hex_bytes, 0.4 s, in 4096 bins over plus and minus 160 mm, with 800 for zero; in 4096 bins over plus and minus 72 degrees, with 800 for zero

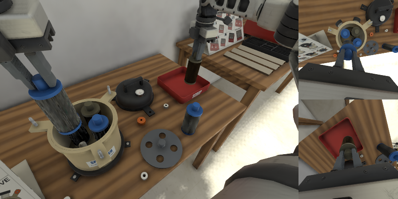R 201 303 574, 0 100 0, 31 0 -95, 23. L -198 163 214, -5 99 17, 97 1 23, 23. Base. Camera 508, 0 70 71, 100 0 0

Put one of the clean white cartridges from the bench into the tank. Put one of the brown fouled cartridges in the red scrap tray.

7F17EB895800800800FF87D67FF8B3800800800FFF800800800
